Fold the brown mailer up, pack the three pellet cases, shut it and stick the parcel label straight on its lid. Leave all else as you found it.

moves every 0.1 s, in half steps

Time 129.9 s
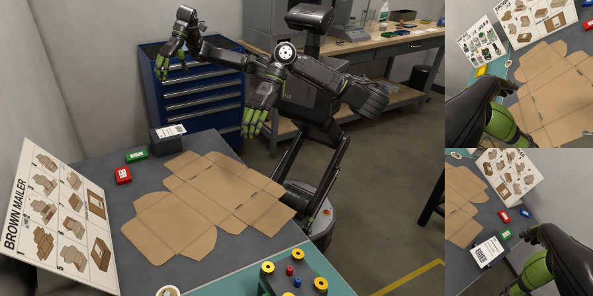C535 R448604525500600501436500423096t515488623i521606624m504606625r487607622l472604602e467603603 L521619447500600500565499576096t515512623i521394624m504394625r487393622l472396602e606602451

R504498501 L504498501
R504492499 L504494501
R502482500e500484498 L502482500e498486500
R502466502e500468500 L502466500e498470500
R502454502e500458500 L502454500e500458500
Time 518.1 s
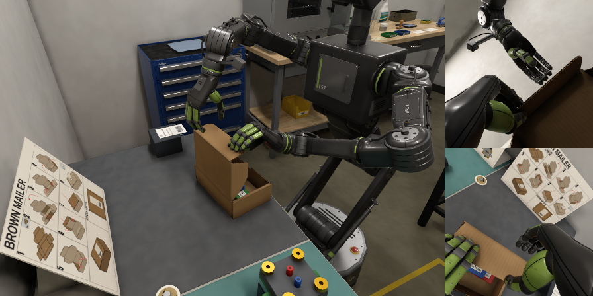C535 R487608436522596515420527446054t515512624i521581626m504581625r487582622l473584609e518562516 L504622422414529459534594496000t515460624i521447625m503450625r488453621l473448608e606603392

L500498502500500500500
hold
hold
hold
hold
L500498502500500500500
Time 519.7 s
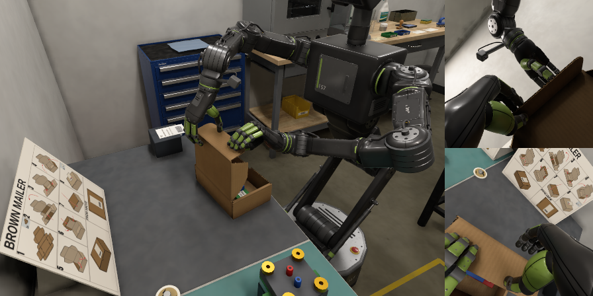C535 R485620436523596516420528446056t515510624i521581626m504581625r487582622l473583610e515568516 L504621422413528459533594496003t515464624i521445626m503448625r488451621l473445608e606603392

R501514504t499503500 L503498504500500498500t499506500i500494500m500491500r500493500l500493500
R501516504t499504500 L512508508501498494500t500513499i500487500m500486500r500481501l499490501
R501516504t499505500 L523516512500498492500t500507499i500495499m500493500r500492500l500493501
Rt499506500 L539512522t500507500i500493500m501492500r500489500l500490500
Rt499507500 L554500525t500502500i500495499m501494500r500493500l500492500e519504494
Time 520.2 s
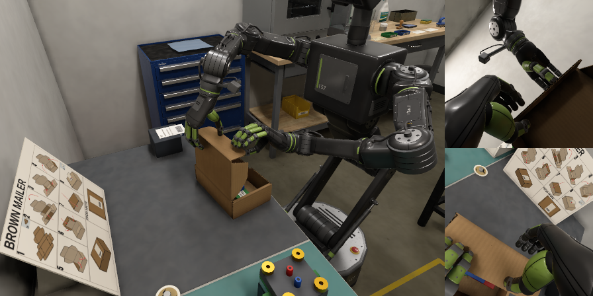C535 R485623436523596516420528446057t515509624i521581626m504581625r487582622l473583609e515569516 L509624425415532458537593496025t515475624i521435625m503435625r488436621l472434609e608604391

L563490507t500502501i500494500l500493500e539490484
Rt500507500 L567484478t500503500i500495500m500495500r499494500l500495500e568486475
L572484452e591480475
L572484436t500503500i500496500m500496500r500496500l500496500e610476477
L573480430e623474484
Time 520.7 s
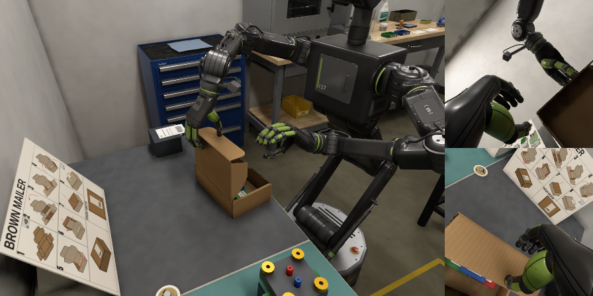C535 R486623436523596516420528447054t515512625i521581626m504581625r487582622l473583609e514569516 L527620417415532458537593496037t515479624i521427625m504427625r487427622l472425609e628600385

L568482435e622482495
Rt500505499 L541488461e576490500
L514494489e523494501
L498498502e502500500
Le496502501
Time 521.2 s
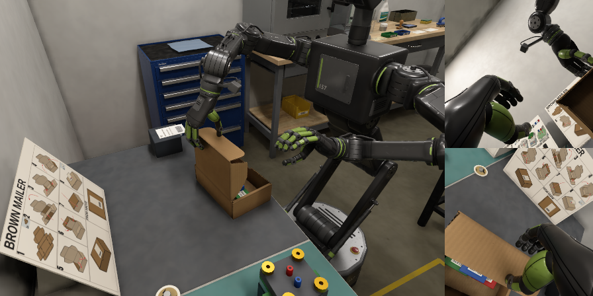C535 R486623436523596516420528446053t515513624i521581626m504581625r487582622l473583610e514569516 L537618407415532459537593496040t515480624i521425625m504426625r488425622l472423609e645598385

hold
Rt499503500
hold
hold
L499498504
Rt500502501
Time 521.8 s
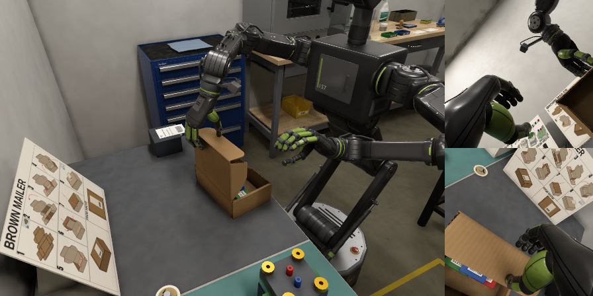C535 R486624436523596516420528446053t515514624i521581626m504581625r487582622l473583609e514569516 L537618408415532458537593497040t515480624i521425625m504426625r488425622l472423609e644598385

L499498504
hold
Rt500502500
hold
R508504509497500505500
R522512518494500509500e490480533
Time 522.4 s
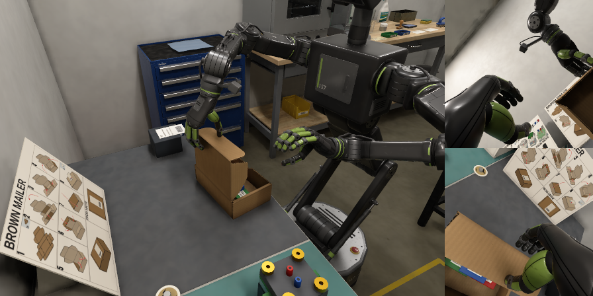C535 R486624436522596515420527446054t515512625i521581626m504581625r487582622l473584609e514568517 L536618408415532458537593497040t515480624i521425625m504426625r488425622l472423609e644598385

R532518526492500510500e488474541
R534524528494500509500
R534528526t500502499
R532538524500500500500
R529538522498500502500
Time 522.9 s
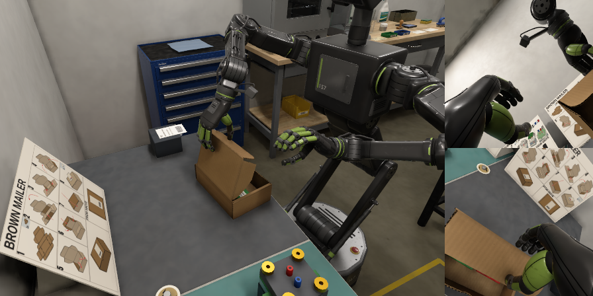C535 R494631442516598511419520445053t515513624i521581626m504581625r487582622l473583609e511564526 L537618408415532458537593496040t515480624i521425625m504426625r488425622l472423609e644598385

R529534522492500512500
R527528523486500519500
R527526523483500524500e505476515
R527528521481500528500t501502501
R524530519481500528500
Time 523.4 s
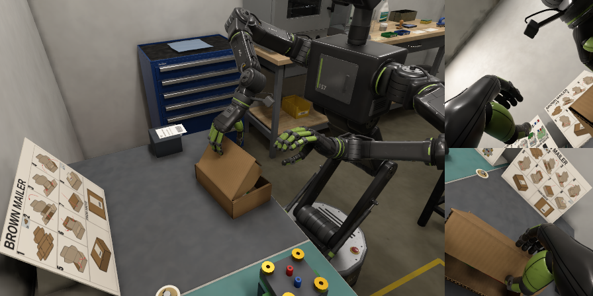C535 R501639446498600499417498444055t515512624i521582626m504582625r487582622l473583610e512559531 L537618408415532458537593496040t515480624i521425625m504426625r488425622l472423609e644598385

R522532518481500528500i501499500
R520532518481500528500m500499500
R517524513484500522500t501504500
R508510507490500510500
hold
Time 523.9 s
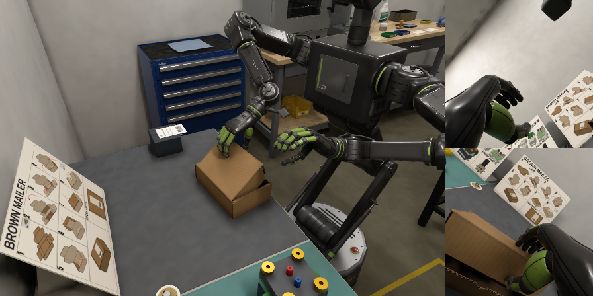C535 R505645449479597486420474446056t515511625i521582626m504582625r487582622l473583610e511562529 L536618408415532458537593497040t515480624i521425625m504426625r488425622l472423609e644598385

Rt501505500
Ri499499499
R500504498e493516497
R501512494498500502500e491528494
R499520496495500507500t501505500e490534490
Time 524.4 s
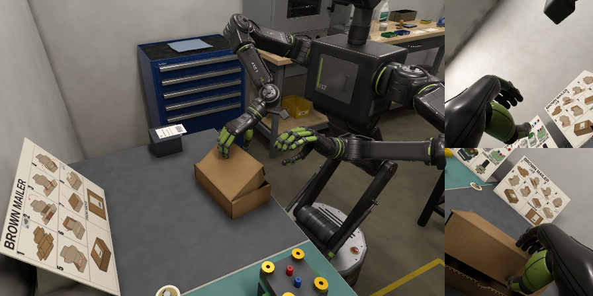C535 R505646448478596485420473446056t514511625i521581625m504582625r487582622l473583610e510565529 L536618408415532458537593496040t515480624i521425625m504426625r488425622l472423609e644598385

R502524502492500512500e490538490
R503518504492500510500t502506500i500500501e491534494
R502510502
Rt502507499
Rt503507499i501499500
Rt502505500i500498500r500495500l500495500
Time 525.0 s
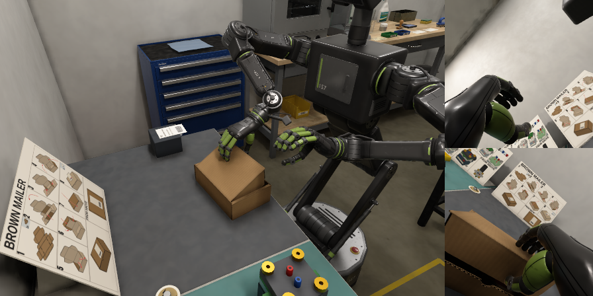C535 R505649448472594481422466447056t514511624i521582625m504582625r487582622l473583610e508570528 L536618408415532458537593496040t515480624i521425625m504426625r488425622l472423609e644598385

Rt501508500i500496500m500498500
hold
R503508504495502507500t501507500i500497500r500499500
R509518504489504517500t502506500i500498500e493544485
R516520507489502515500t502504500i500499500m500499500e491550488
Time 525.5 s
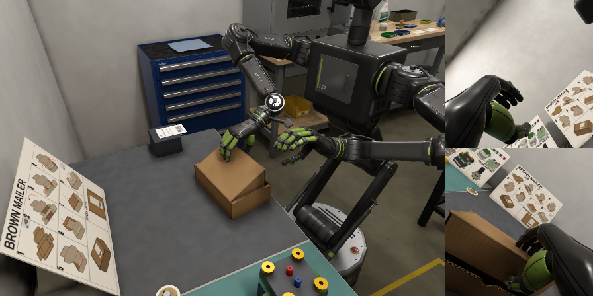C535 R506650448466591478424460449054t513512624i521580626m504581625r487579622l473579609e508574526 L537618408415532458537593497040t515480624i521425625m504426625r488425622l472423609e644598385

R520516510498500500500t502503500e492530500
R523508514506500489500t502502500i500499500m500499500e497504505
R526502517508500488500t502503500i500497500m500497500
R526500519506500491500t500499500i500499500m500498500r500503500l500505500
R524502519506500491500
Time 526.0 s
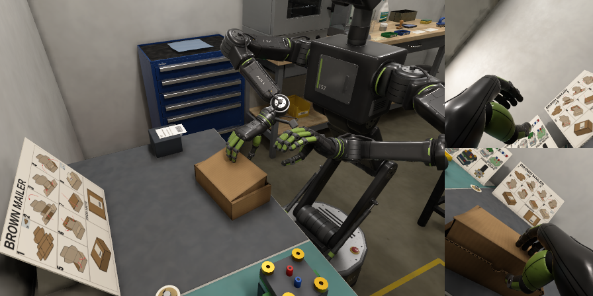C535 R511653451470593480422464449054t515514625i521581626m504583626r487579622l473580610e507576527 L536618408415532458537593497040t515480624i521425625m504426625r488425622l472423609e644598385

R518502517506500491500
R508502511i501500500m501497500
R503500504m501496499
R500498502
hold
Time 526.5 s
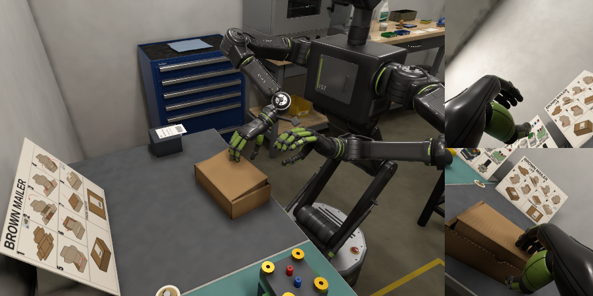C535 R514653453474595483421469448054t515512625i522581626m505582625r487582622l473583610e506576528 L536618408415532458537593496040t515480624i521425625m504426625r488425622l472423609e644598385

R506502507502500498500m500496500
R513510512503500495500i499500500
R515518511505500493500
R512522510
R508516507502500498500
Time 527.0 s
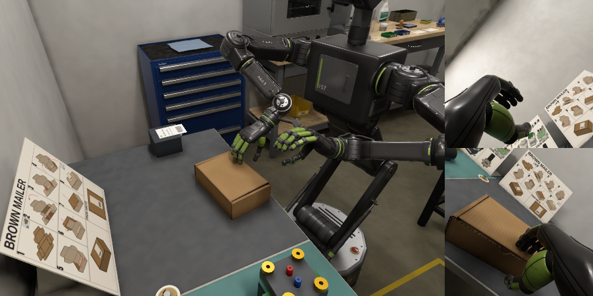C535 R517657455478596485420473447054t515512625i521581626m504580625r487582622l473583610e506578528 L536618408415532458537593497040t515480624i521425625m504426625r488425622l472423609e644598385

Rm499499500
hold
R501498504
hold
R501502504m500500499
R500504502
R500504502m500501500
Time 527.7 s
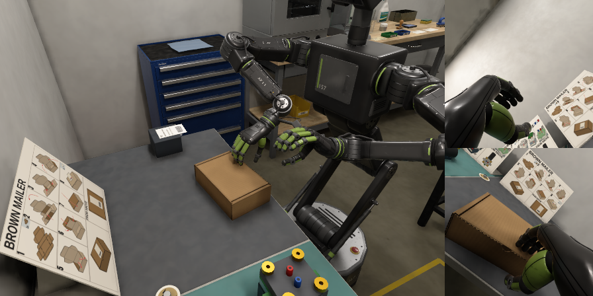C535 R517658455478596486420474447054t515512625i521581626m504580624r487582622l473583610e506579527 L536618408415532458537593496040t515480624i521425625m504426625r488425622l472423609e644598385

R500504502
hold
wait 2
R500500502
R501506504m501502501
R501508504
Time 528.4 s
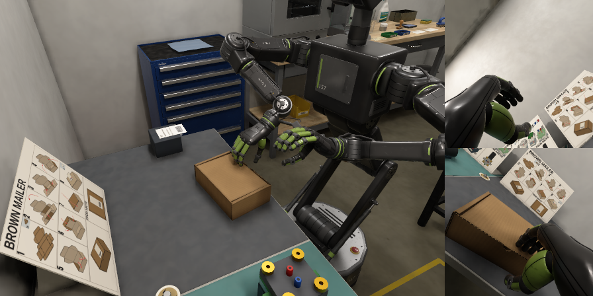C535 R517659455478596486420473447054t515512625i521581626m504580625r487582622l473583610e506580527 L536618408415532458537593496040t515480624i521425625m504426625r488425622l472423609e644598385

hold
R500506502
hold
R500508502m500501502
hold
Ri501500500
Rm501502502
hold
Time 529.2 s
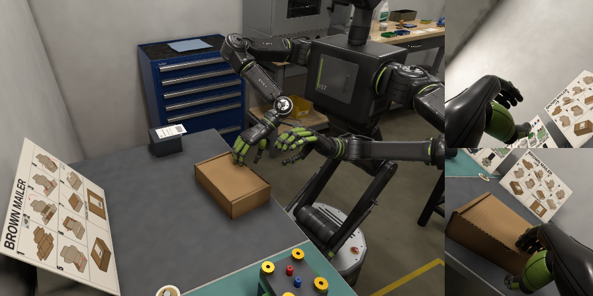C535 R517659455477596485420472447054t515512625i521581626m504581625r487582622l473583610e506581526 L537618408415532458537593496040t515480624i521425625m504426625r488425622l472423609e644598385

R501500506500500500500t500502500i500499500m500500501r500498500l500498500
R507480513492502512500t500508499i499496499m500498500
R510460518485504526500t501515498i499492499m500495499r500497500l500497500e502504491
R509452525482504532500t502524495i499487498m500492498e499516494
R501460535482506530500t500497500i500500501m500498500e491522506
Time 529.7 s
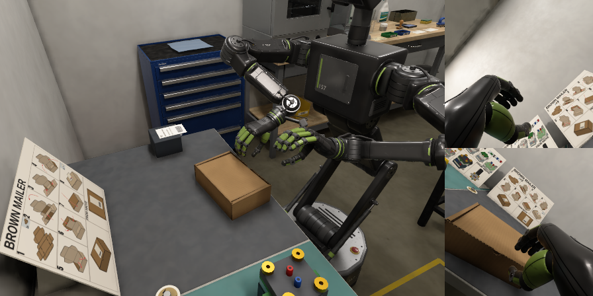C535 R518651459459588476426453453028t516530622i520571624m504576624r487579622l473580610e506582525 L536618408415532458537593497040t515480624i521425625m504426625r488425622l472423609e644598385

R477472554486504521500t499490502
R452482571493504514500
R438490583494502511500e477486586
R434496585494502509500e476502609
R434496585494502509500e479530635
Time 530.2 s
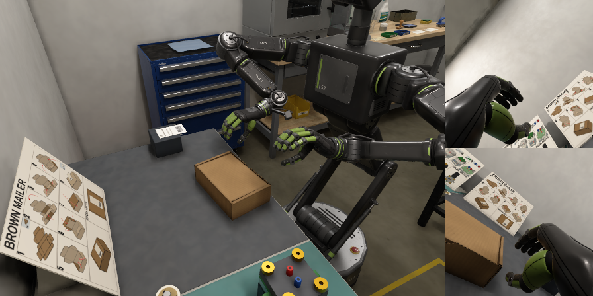C535 R503648478448580471431441459045t515517625i521577626m504577625r487579622l473580610e501582544 L536618408415532458537593496040t515480624i521425625m504426625r488425622l472423609e644598385

R434498585496502509500e491542651
R434500585496502509500e508546658
R436498583494502509500e527546656
R434498583494502511500e545544654 Le496500501
R434498585494502511500e561538643
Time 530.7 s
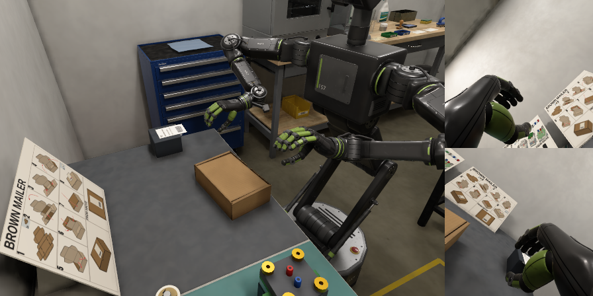C535 R485648500441574468436433463045t515517625i521577626m504577625r487579622l473580610e505594586 L536618408415532458537593496040t515480624i521425625m504426625r488425622l472423609e644598385

R434498585494502509500e571534626
R435498581494502509500
R441502572494502511500
R448510556493502514500t500505500i500495500m500495501r500495500l500497500
R459522537488504521500m500495501
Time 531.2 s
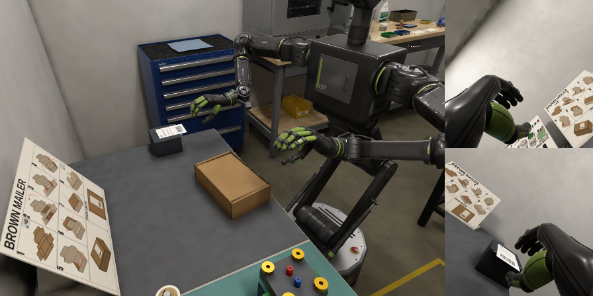C535 R469649519432565465443424468041t515519625i521575626m504575626r487576622l473579610e520599609 L536618408415532458537593496040t515480624i521425625m504426625r488425622l472423609e644598385

R469532519483506528500t500506500i500493500m500495500r500494500l500490500
R478540501482506532500t500505500i500494500m500494500r500494500l500497500e465546448
R484536491484506530500t500505500r500494500l500497500e466550444
R494520493489504517500t500505499i500496499m500497499l500497500
Rt500502500i500499500m500498500
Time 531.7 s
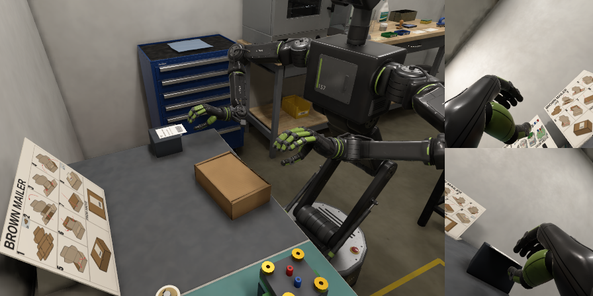C535 R463657518419544461460410481026t515527624i521567625m504568625r487568622l473572610e513608600 L536618408415532458537593496040t515480624i521425625m504426625r488425622l472423609e644598385

R502496502m500499500
hold
hold
hold
R502498498
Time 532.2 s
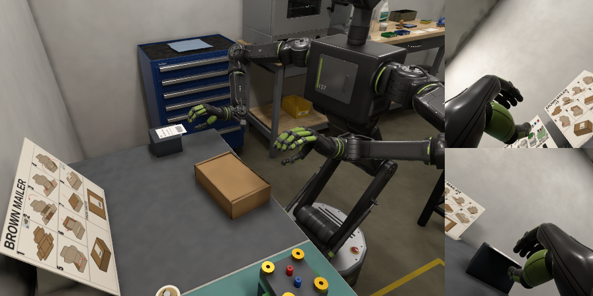C535 R463656519419544462460410481026t515526625i521567626m504567626r487568622l473570610e513608599 L536618408415532458537593496040t515480624i521425625m504426625r488425622l472423609e644598385

R502498498
hold
hold
R484502491
R466506485t500501500i500499500m500499500r500499500l500499500
R461508482
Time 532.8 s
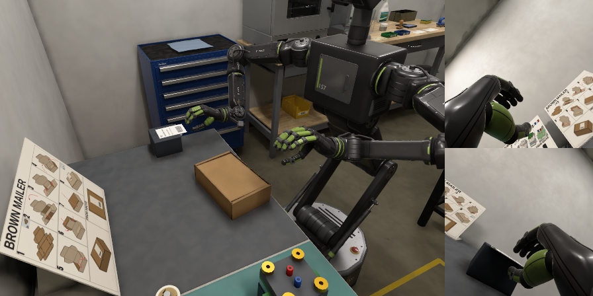C535 R459657517419544462460410481026t515526625i521567626m504567626r487568622l473570610e512609597 L536618408415532458537593496040t515480624i521425625m504426625r488425622l472423609e644598385

R464506483t500502500i500498500r500497500l500497500
R472502485t500506499i500495499m500498499
R482500492t500501500i500498500m500499500
R491498496t500501500m500498500
hold
